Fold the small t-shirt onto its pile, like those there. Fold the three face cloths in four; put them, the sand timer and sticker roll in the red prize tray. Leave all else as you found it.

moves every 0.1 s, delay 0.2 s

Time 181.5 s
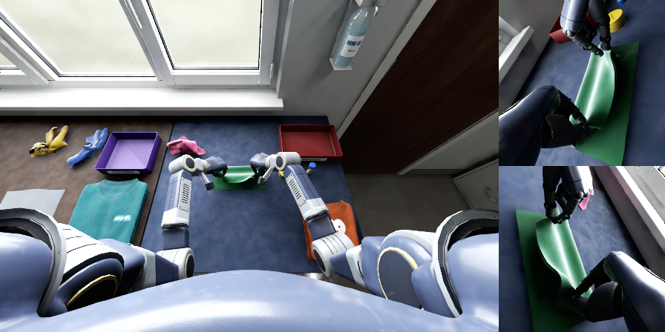C560 R508681350500600500425500566000t518538624i516555626m506545562r490543556l478542551e555628263 L466681346500600500428500430000t514450623i515436625m507455563r490457556l478458551e450629254 E500560

R503504497 L499504495
hold
hold
hold
hold
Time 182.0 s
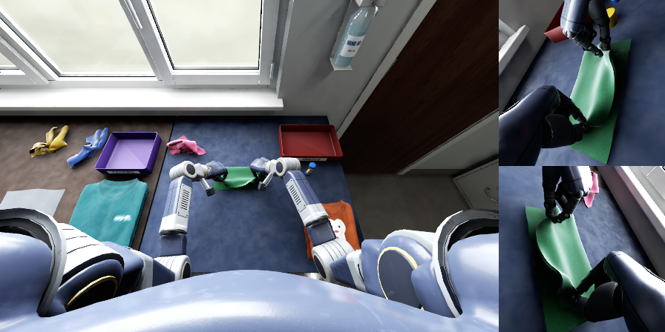C560 R508684347500600500425500566000t518538624i516555626m506545562r490543556l478542551e555629260 L466684343500600500428500431000t514450623i515436625m507455563r490457556l478458551e449629250 E500560

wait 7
Ri511454469
hold
hold
hold
R502500498t503537479i509458474m500499501 L498502498t506467480i507539480m500501500r500500501l500500501
R502501497t500518491i504479489m500498504r500500503l500499501 L498503497t504490493i504522491m500500502r500501504l500500503
Rt498493499i500507498m500500506r500496506l501498506 Lt501518501i500501499m500501505r500502509l501502506
Rt497484500i498517499m500500506r500498505l500498505 L498501498t501522501i499492500m500501506r500501506l501503507
Rt496482501i498519499m500500504 Lt500528500i498489500m499500506l500501503
Rt498486501i498516500m500500503r500500502l500500502 Lt500520500m500500503r500500502l500500502
Rt500495500i500505500m500500502r500500502 Lt499509500i499497500m500500502l501500502
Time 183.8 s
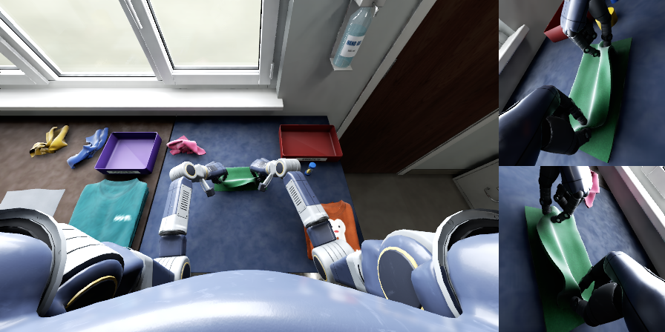C560 R508684347500600500425500566004t517533623i516560625m506545568r490540561l479539556e555629259 L466684342500600500428500430001t515463624i516436625m507456568r490459563l478460556e449629250 E500560

Rt501500500i500499500m500500504l501500502 Lt500501500m500500502
Rt500501500m500499504r500500502 Lt500498500r500500501
Rt500501500r500500502l500500502 Lt500498500i500501500m500500502r500501501
Rr500500502
Rl500500501
